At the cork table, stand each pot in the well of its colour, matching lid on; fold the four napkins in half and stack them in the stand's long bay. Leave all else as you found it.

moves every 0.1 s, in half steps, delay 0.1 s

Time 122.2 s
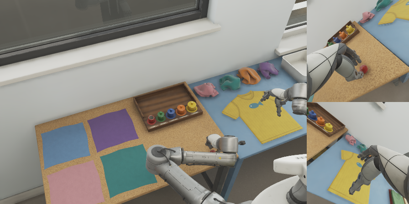C547 R655779507500600500463500593103t509490633i525612635m507613635r489613631e738775463 L579819467500600500537500407029t515472634i526427635m506426635r489456571e502767419

L498502498t500497500i500503500m500503500
L498504498t500496499i499501500m500501500
L500508498t500499500
L500512498t500499500i499500500m500501500
L500514498t500494499i500503500m500503499r500500499
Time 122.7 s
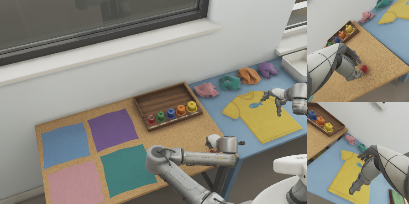C547 R655779507500600500463500593103t509490633i525612635m507613635r489613631e738775463 L579821467500600500537500407025t515469634i525428635m506428635r489456571e502768419

L498514498t500501500i501499500m501500500r500500501
L498510498t500496499i500502500m500502500r499500500e500502500
L500506498t499503501i500500501m500500501r500500501
Li500501500
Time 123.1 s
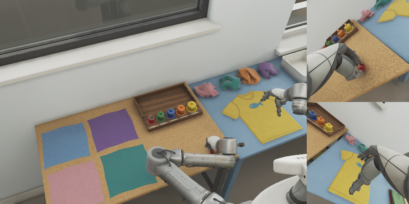C547 R655779507500600500463500593103t509490633i525612635m507613635r489613631e738775463 L579824467499600500537500407022t516468634i525429635m507429635r489457571e502769419

hold
Lt500501500
hold
Lt500497500i500501500m500502500
Lt501495500i500504500m500506500
Lt501495500
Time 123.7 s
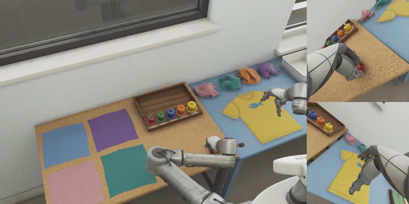C547 R655779507500600500463500593103t509490633i525612635m507613635r489613631e738775463 L579824467500600500537500407023t515469634i525430635m507430636r489457571e502769419

Lt501495500i500504500m500506500
Lt501495500i500504500m500506500
Lt501496500i500504500m500506500
Lt501495500i500505500m500506500
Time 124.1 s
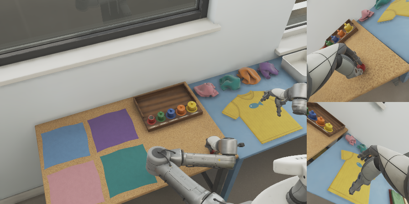C547 R655779507500600500463500593103t509490633i525612635m507613635r489613631e738775463 L579824467500600500537500407010t516462634i525435635m507438636r489457571e502769419

Lt500500499i500505500m500500499
Lt500495498i500501499m500503498
Lt501489496i499502498m500505497r500500498
Lt501487497i499503499r500500497
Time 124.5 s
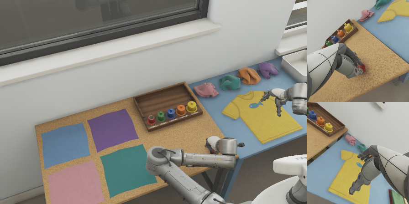C547 R655779507500600500463500593103t509490633i525612635m507613635r489613631e738775463 L579824467500600500537500407007t516462634i526438636m507440635r489457571e502769419

Lt501489497i499504499r500500497
Lt501490497i499505498r500500497
Lt501490497m499506498r500500497
Lt501490497r500500497
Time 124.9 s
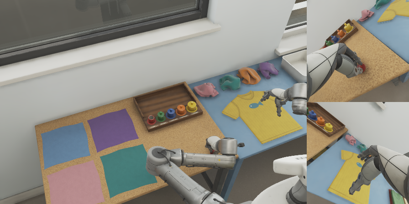C547 R655779507500600500463500593103t509490633i525612635m507613635r489613631e738775463 L579824467500600500537500407005t517460634i526437635m507440635r489456568e502769419

L498498498
L496490500t501490497m500504498r500499497
L492482502t501490497i499506498
L486470506500500498500t500490497r500499497
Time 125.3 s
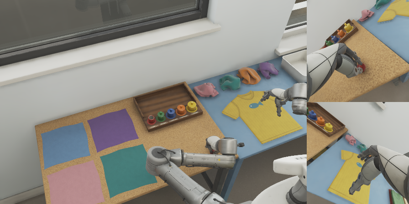C547 R655779507500600500463500593103t509490633i525612635m507613635r489613631e738775463 L578824467500600500537500407004t517460634i526437635m506442635r489456564e502769419

L478460511t500491497
L466454517t500491497r500499498
L457454525t500491497
L443466533t500491497r499499499
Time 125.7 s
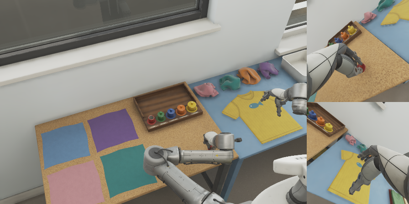C547 R655779507500600500463500593103t509490633i525612635m507613635r489613631e738775463 L574816470500600500537499407004t517460634i526437635m506442635r489455561e499764416

L431478540t500491497e465478467
L425484542t500490497i498507498e467482465
L425484542t500489496m500504498r500499500e471488467
L425484544t501488496i498508498m500505498e479492470
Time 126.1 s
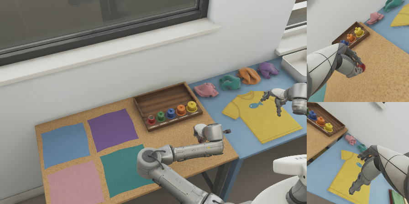C547 R655779507500600500463500593103t509490633i525612635m507613635r489613631e738775463 L560811479500600499537499407004t517460634i526437635m506442635r488454560e492758409

L425486544t501487495i498508497e481492474
L427486544t500487496e483494478
L427484544t500487496e490490484
L425486542t500487495e492492486
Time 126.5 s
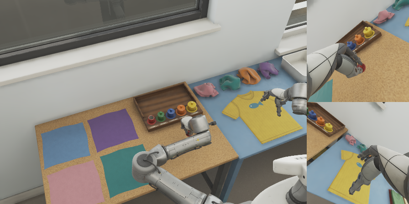C547 R655779507500600500463500593103t509490633i525612635m507613635r489613631e738775463 L544808489501600499537499407003t517459634i525437635m506442635r489453560e488756403

L425486542t500487495e494496490
L425484544t500487495e496496494
L427486544t500487496e500496500
L429488542t500487496
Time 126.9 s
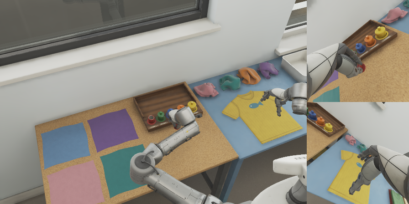C547 R655779507500600500463500593103t509490633i525612635m507613635r489613631e738775463 L528805499501600499537499407003t517459634i525437635m506442635r489453560e486754401

L427486542t500487496
L427488544t500487495
L429490544t500487495
L431498540t500487495
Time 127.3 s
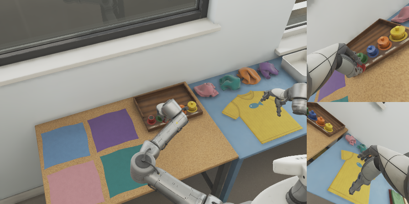C547 R655779507500600500463500593103t509490633i525612635m507613635r489613631e738775463 L512803509501600499537499407003t517459634i525437635m506442635r489453560e487753402

L437508538t500488496
L447514531t500488496
L459516525t500488496e514512520
L472512517t500487496e512506516
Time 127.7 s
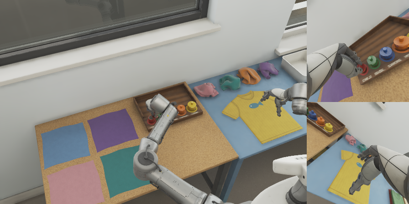C547 R655779507500600500463500593103t509490633i525612635m507613635r489613631e738775463 L498804518501600499537499407003t517459634i525437635m506442635r489453560e490755406

L482508508t499487496m500504498
L490504502t499487496
L498500500t499487496
Lt499488496
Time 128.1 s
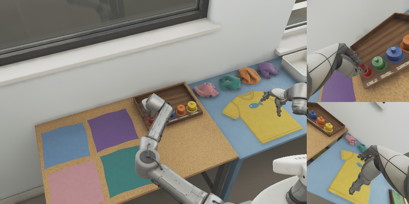C547 R655779507500600500463500593103t509490633i525612635m507613635r489613631e738775463 L493806521501600499537499407003t517459634i525437635m507442635r489453560e491756408

L502498498502500500500t499488496
Lt499487495
Lt499487495
L500502496t499488496i499509497
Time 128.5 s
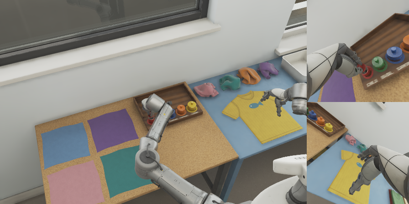C547 R655779507500600500463500593103t509490633i525612635m507613635r489613631e738775463 L494806521501600500537500407003t517459634i525437635m507442635r489453560e491756408

L500504496t499488496
L502506496t499488496
L502508498t499487496i498508497
L502510498t498492497i498506498m500502499
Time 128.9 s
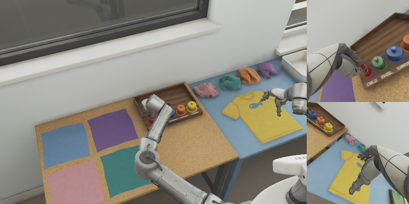C547 R655779507500600500463500593103t509490633i525612635m507613635r489613631e738775463 L494807521501600500537500407003t517459634i526437635m507442635r489453560e491756407

L502508496t498492497
L502508496t498492497
L500508498t498491497
L500510498t498491497
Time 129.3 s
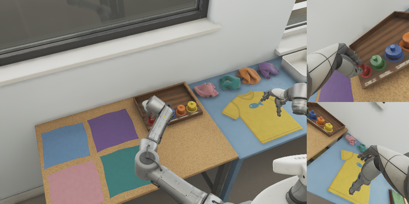C547 R655779507500600500463500593103t509490633i525612635m507613635r489613631e738775463 L494809521501600500537500407004t517460634i526437635m507442635r489453560e491758407

L500508498t498491497
L500508498t498491497
L500508496t499490497
L500500498t499488496i498508497m500503498
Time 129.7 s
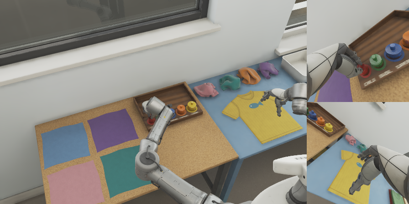C547 R655779507500600500463500593103t509490633i525612635m507613635r489613631e738775463 L494811521500600501537500407004t517460634i526437635m507442635r489453560e491759408

Lt499487496m500504498
Lt499487496
Lt499487496
Lt499487496
Lt499487495
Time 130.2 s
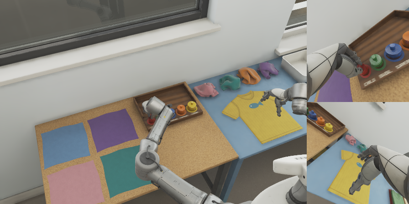C547 R655779507500600500463500593103t509490633i525612635m507613635r489613631e738775463 L494811521501600500537500407004t517460634i526437635m507442635r489453560e491759408

Lt499488496m500503499
L498500496t499495498i499503499m500501499
Lt500501500i500499500m500499500
hold
Lt500501500i500499500m500499500
Lt500501500i500499500m500499500
Lt500502500i500498500m500497500
Lt499505500i500494500m500492500r500501502
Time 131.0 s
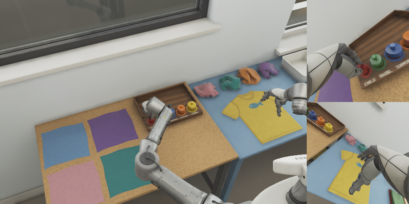C547 R655779507500600500463500593103t509490633i525612635m507613635r489613631e738775463 L494811521501600500537500407007t517462634i526435635m507441635r489453560e491759407

Lt499508500i500489500m500485500r500502505
Lt499509500i500486500m500486500r500501506
Li499489500m500493500r500501506
Li500498500r500501505
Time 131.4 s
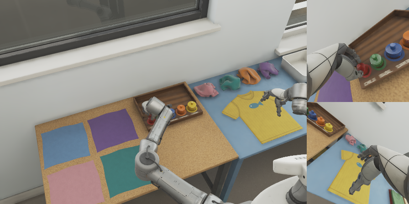C547 R655779507500600500463500593103t509490633i525612635m507613635r489613631e738775463 L494811521501600500537500407030t515471634i526423635m507425635r489455566e491759407

Li500504500r501502504
Li500506500
hold
hold
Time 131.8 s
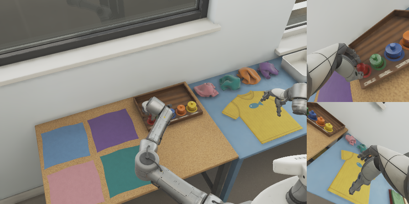C547 R655779507500600500463500593103t509490633i525612635m507613635r489613631e738775463 L494811521501600500537500407031t515472634i525426635m507425635r490457571e491759407

hold
Rr500496501
Rr499475498
Ri501500500r499439478
Rr500438450
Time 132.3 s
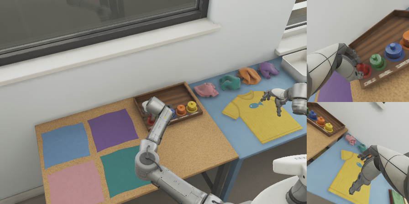C547 R655779507500600500463500593103t509490633i525612635m507613635r488594631e738775463 L494811521501600500537500407030t515472634i525427635m507425635r490457571e491759407

Rr502464446
Rr502491465
Rr501501489
Rr500500496
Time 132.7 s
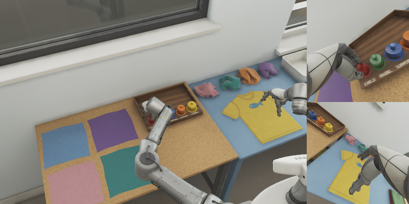C547 R655779507500600500463500593103t509490633i526612635m507613635r489543573e738775463 L494811521501600500537500407030t515472634i525427635m507425635r490457571e491759407

R498498498t501504501i500497501m500498500 L500496498t499504500i500496500m500497500
R490500500t501508501i500494501m500494500e494494506 L500490498t499507500i500492501m500493501
R480502504t502510500i500491500m500491500e490486510 L500482498t499507500
R466504509t502510500i500490500m500490500e480486518 L500472498
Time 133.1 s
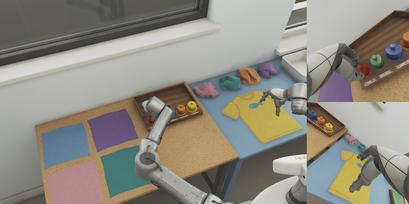C547 R653780507500600500463500593095t510496634i526607636m506608635r489543572e737774464 L494810521501600500537500407040t514477634i525421635m507421635r490457571e491758407

R452508511t502510500i500491499m500490500e465498529 L502464498
R438512517t502510500i500491500m500489500e445514539 L504454498
R428512522t502510500i500490500m500489500 L510452496498500502500
R423514524t502510500i500490500m500489500 L524460493
